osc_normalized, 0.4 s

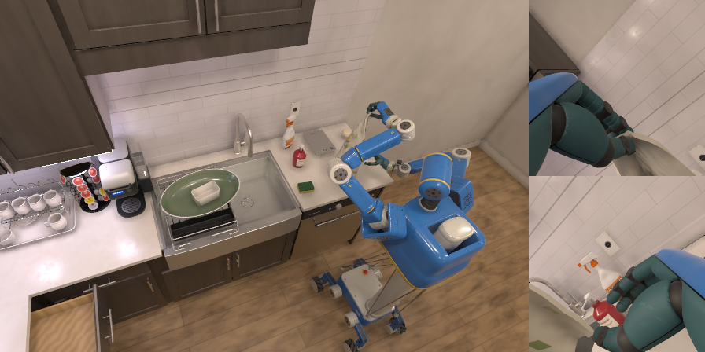R 505 -22 1149, 23 97 -9, 97 -23 0, 30, tips 15 24 124, 21 69 125, 4 70 125. L 479 118 1560, 70 5 -71, -71 -6 -70, 0, tips 16 -38 124, 22 -53 126, 6 -52 126. Base. Camera -392 1103 2475, 57 -30 -77, -39 -92 7

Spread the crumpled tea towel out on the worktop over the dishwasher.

[0.000, 0.000, 0.000, 0.000, 0.000, 0.000, 0.37, 0.000, 0.000, 0.000, 0.000, 0.000, 0.000, 0.000, 0.000, 0.000, 0.000, 0.002, 0.000, 0.000, 0.000, 0.000, 1.00, 0.000, 0.000, 0.000, 0.000, 0.000, 0.000, 0.000, 0.000, 0.000, 0.000, 0.000, 0.000]
